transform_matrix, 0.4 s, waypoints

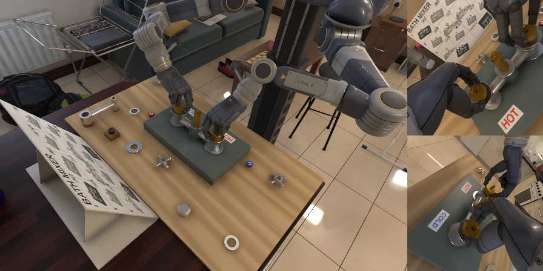R 468 -85 132, 1 1 -100, -9 100 0, 35, tips 15 22 124, 24 71 126, 6 72 125, -10 43 56, -22 42 51. L 467 87 127, 0 1 -100, -94 34 0, 35, tips 15 -23 124, 24 -73 125, 6 -73 125, -10 -40 61, -21 -40 55. Base. Camera 938 414 713, -53 -43 -73, -68 72 7
right matrix: -0.996 -0.093 0.007 0.468 -0.093 0.996 0.005 -0.085 -0.008 0.004 -1.000 0.132; gripper: 0.035; thumb: 0.015 0.022 0.124; index: 0.024 0.071 0.126; middle: 0.006 0.072 0.125; ring: -0.010 0.043 0.056; little: -0.022 0.042 0.051
left matrix: -0.342 -0.940 0.003 0.467 -0.940 0.342 0.006 0.087 -0.006 -0.001 -1.000 0.127; gripper: 0.035; thumb: 0.015 -0.023 0.124; index: 0.024 -0.073 0.125; middle: 0.006 -0.073 0.125; ring: -0.010 -0.040 0.061; little: -0.021 -0.040 0.055
base: 0.000 0.000 0.000

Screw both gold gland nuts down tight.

right matrix: -0.848 0.530 0.017 0.468 0.530 0.848 0.002 -0.085 -0.013 0.011 -1.000 0.131; gripper: 0.020; thumb: 0.016 0.033 0.122; index: 0.023 0.065 0.124; middle: 0.006 0.065 0.123; little: -0.021 0.041 0.052
left matrix: -0.842 -0.540 0.003 0.466 -0.540 0.842 -0.006 0.086 0.000 -0.007 -1.000 0.128; gripper: 0.021; thumb: 0.016 -0.033 0.122; index: 0.023 -0.067 0.124; middle: 0.007 -0.067 0.123; ring: -0.010 -0.041 0.057; little: -0.021 -0.041 0.052
